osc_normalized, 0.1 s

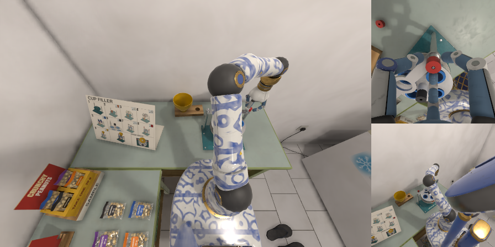R 486 -209 224, 0 1 -100, -98 -22 0, 35, tips 0 -26 146, 23 12 146, -22 13 146. Base. Camera 12 152 757, 57 1 -82, 1 -100 0

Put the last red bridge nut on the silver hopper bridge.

[0.000, 0.000, 0.000, 0.000, 0.000, 0.000, 0.42, 0.000, -0.008, 0.004, 0.000, 0.000, 0.000, 0.000, 0.000, 0.000, 0.000, 0.000, 0.000]
